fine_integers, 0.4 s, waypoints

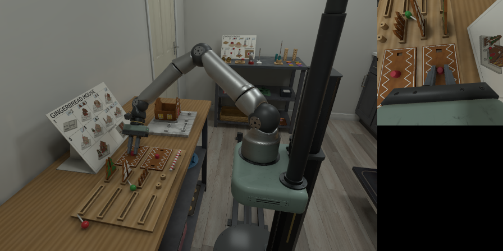R 591 37 34, 1 62 -78, 100 -1 0, 20. Base. Camera 141 827 620, 20 -86 -47, -98 -22 -2
59122,3660,3406,-18416,-18296,-6440,1971,0,0,0

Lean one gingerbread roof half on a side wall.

59076,3526,4302,-18473,-18246,-6395,1671,1,-10,0
